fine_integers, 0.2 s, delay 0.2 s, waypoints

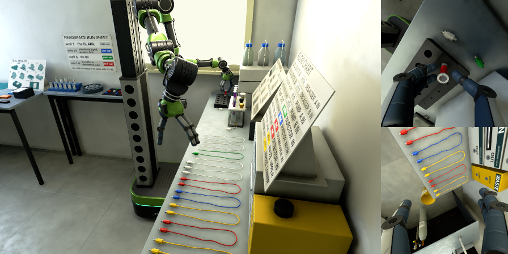R 341 -879 322, 17 -27 -95, 91 -33 26, 126, tips 0 -75 146, 12 74 147, -12 74 147. L 507 341 73, -9 -6 -99, 84 53 -11, 28, tips 0 23 146, 12 -22 147, -12 -22 146. Base. Camera 499 -1583 757, -13 87 -47, 99 13 -3
34141,-87852,32220,23286,15872,-170,12610,0,-7485,14559,1151,7364,14673,-1152,7364,14673,50731,34148,7295,-14973,-26967,1450,2787,0,2294,14577,1151,-2210,14678,-1152,-2195,14647,0,0,0

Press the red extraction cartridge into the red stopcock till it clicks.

34177,-87868,32209,23281,15869,-170,12610,0,-7483,14560,1152,7360,14675,-1152,7360,14675,50731,34148,10295,-14972,-26967,1449,2751,0,2307,14583,1152,-2197,14684,-1151,-2174,14632,9,-42,0
